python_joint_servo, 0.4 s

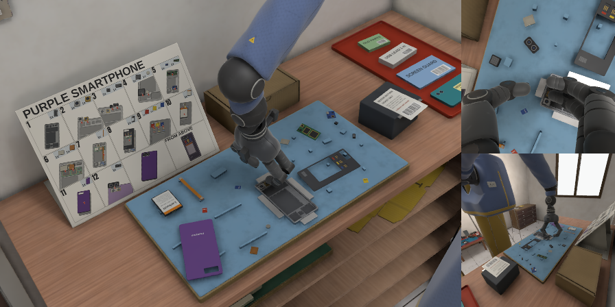R joints 107 6 -127 108 -68 -1 -1, 690 -21 46, 15 -25 -96, -98 -16 -11, 29, tips 0 -25 159, 15 23 160, -15 30 167. Torso joints 703. Camera -46 645 1034, 58 -45 -68, -67 -74 -8
arm.servo_j([1.866, 0.113, -2.224, 1.883, -1.179, -0.018, -0.021])
arm.gripper.move(0.029)
arm.move_thumb(0.000, -0.025, 0.159)
arm.move_index(0.015, 0.023, 0.160)
arm.move_middle(-0.015, 0.030, 0.167)
torso.move(0.703)

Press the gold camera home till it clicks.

arm.servo_j([1.833, 0.195, -2.167, 1.891, -1.137, 0.013, 0.110])
arm.gripper.move(0.025)
arm.move_middle(-0.015, 0.023, 0.161)
